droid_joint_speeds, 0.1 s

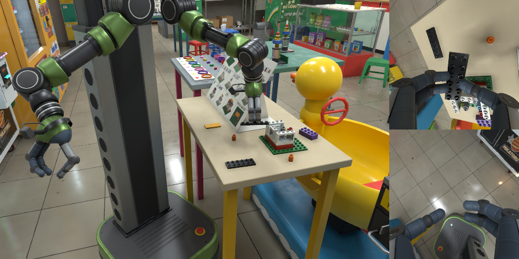R joints 94 -34 102 48 -81 33, 188 -381 120, 25 -34 -91, -86 -51 -4, 30, tips 0 -24 130, 12 23 131, -12 23 131. L joints 5 -20 96 -18 -83 -51, 334 241 100, 30 -23 -93, -57 74 -37, 14, tips 0 16 129, 12 -15 131, -12 -16 130. Torso joints 815. Base. Camera 861 -494 542, -67 58 -46, 67 74 -3

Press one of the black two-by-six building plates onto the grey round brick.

[0.01, 0.00, 0.00, 0.00, -0.01, -0.01, 0.76, 0.000, 0.000, 0.000, 0.000, 0.000, 0.000, 0.000, 0.000, 0.000, 0.16, 0.26, -0.14, -0.61, 0.57, -1.69, 1.00, 0.000, 0.000, 0.000, 0.000, 0.000, 0.000, 0.000, 0.000, 0.000, 0.000, 0.000, 0.000, 0.00]
